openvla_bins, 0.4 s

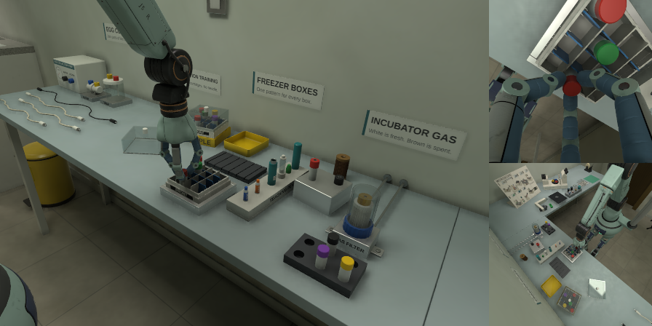R -152 20 782, 2 87 48, 89 21 -41, 16, tips 0 -14 146, 14 9 146, -15 9 146. Base. Camera 469, 4 -88 -47

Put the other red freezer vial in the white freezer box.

128 128 128 128 128 128 47 128 118 131 140 135 132 117 134 132 128 128 128
